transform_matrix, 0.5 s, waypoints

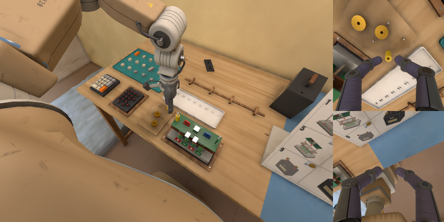R 302 -268 222, 0 0 -100, -50 -86 0, 25, tips 0 -21 146, 0 21 147. L 372 234 51, 0 0 -100, 70 71 0, 24, tips 0 20 146, 0 -20 147. Base. Head 35 56. Camera 83 41 523, 46 32 -83, 57 -82 0
right matrix: 0.864 -0.503 0.005 0.302 -0.503 -0.864 0.000 -0.268 0.004 -0.002 -1.000 0.222; gripper: 0.025; thumb: 0.000 -0.021 0.146; index: 0.000 0.021 0.147
left matrix: -0.710 0.705 -0.004 0.372 0.705 0.710 0.001 0.234 0.003 -0.002 -1.000 0.051; gripper: 0.024; thumb: 0.000 0.020 0.146; index: 0.000 -0.020 0.147
base: 0.000 0.000 0.000
head: 0.608 0.970

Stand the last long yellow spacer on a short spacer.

right matrix: 0.865 -0.503 0.003 0.303 -0.503 -0.865 -0.002 -0.267 0.003 0.000 -1.000 0.222
left matrix: -0.710 0.704 -0.003 0.371 0.704 0.710 0.000 0.234 0.002 -0.002 -1.000 0.040; gripper: 0.000; thumb: 0.000 0.010 0.146; index: 0.000 -0.010 0.147
base: 0.000 0.000 0.001
